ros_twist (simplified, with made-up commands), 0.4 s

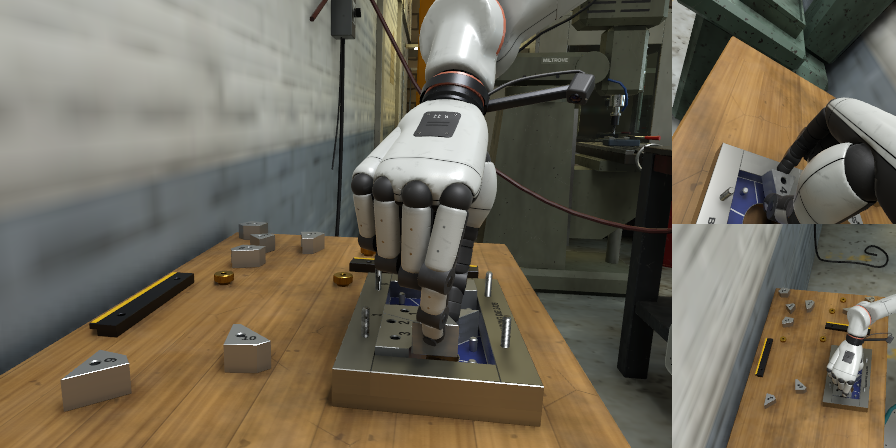R 498 171 73, 2 3 -100, 28 96 3, 13, tips 21 43 177, 22 92 178, 9 64 89, -14 61 79, -31 60 72. Base. Camera 520 618 243, 16 -97 -20, -99 -16 1

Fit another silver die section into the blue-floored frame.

twist: {linear: {x: 0.004, y: 0.001, z: -0.020}, angular: {x: 0.00, y: 0.00, z: 0.00}}
gripper: {position: 0.000}
thumb: {thumb_x: 0.000, thumb_y: 0.000, thumb_z: 0.000}
index: {index_x: 0.000, index_y: 0.000, index_z: 0.000}
middle: {middle_x: 0.000, middle_y: 0.000, middle_z: 0.000}
ring: {ring_x: 0.000, ring_y: 0.000, ring_z: 0.000}
little: {little_x: 0.000, little_y: 0.000, little_z: 0.000}
cmd_vel: {linear: {x: 0.000, y: 0.000}, angular: {z: 0.000}}
